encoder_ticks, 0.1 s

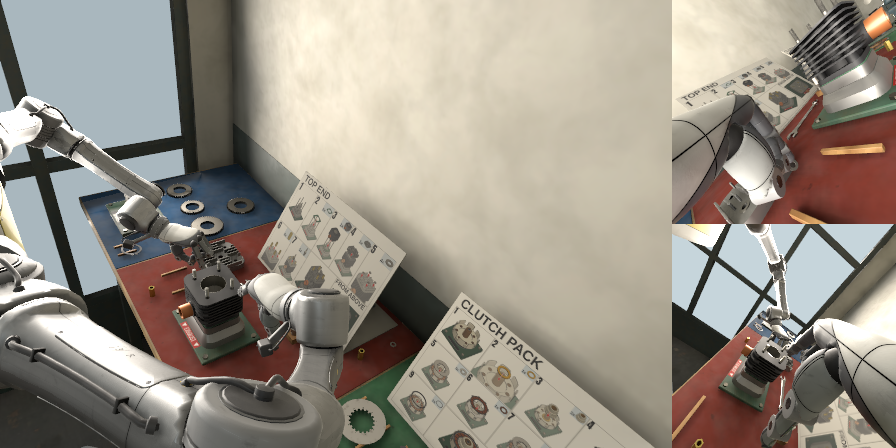R joints 81 89 -111 120 -13 37 72, 450 -212 1096, 0 34 -94, 0 94 34, 74, tips 9 -10 133, 16 112 134, 7 47 81, -11 43 71. L joints 34 70 -71 103 -134 -12 -164, 510 202 879, 35 -40 -85, -55 65 -53, 0, tips 22 -48 87, 19 -50 134, 6 -47 81, -11 -43 72. Torso joints 820. Base. Camera 155 -748 1757, 53 62 -58, 80 -59 11
2971,3064,789,3410,1900,2465,2864,74,9,-10,133,16,112,134,7,47,81,-11,43,71,2431,2848,1235,3220,523,1911,182,0,22,-48,87,19,-50,134,6,-47,81,-11,-43,72,820,0,0,2048

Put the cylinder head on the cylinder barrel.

2971,3064,789,3410,1900,2465,2863,73,9,-11,133,16,112,134,6,47,81,-11,43,71,2453,2869,1248,3254,552,1983,189,0,22,-48,87,18,-51,135,6,-47,80,-11,-43,72,820,0,0,2048
